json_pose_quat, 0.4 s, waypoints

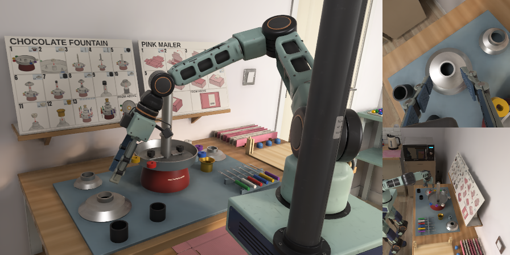R 439 325 967, 8 44 -90, 98 -17 0, 63. Base. Camera -390 497 1358, 86 -42 -29, -42 -90 5
{"arm": {"position": [0.439, 0.325, 0.967], "rotation": [0.148, -0.746, -0.626, -0.175], "gripper": 0.063}, "base": [0.000, 0.000, 0.000]}

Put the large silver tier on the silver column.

{"arm": {"position": [0.444, 0.354, 0.905], "rotation": [0.149, -0.742, -0.629, -0.177]}}
